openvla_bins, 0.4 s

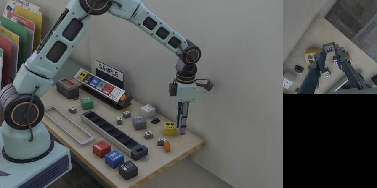R 143 112 1196, -2 88 48, 11 48 -87, 25. Base. Camera 744, 2 -88 -48

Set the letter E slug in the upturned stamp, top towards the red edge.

79 64 134 133 74 95 1 128 128 128
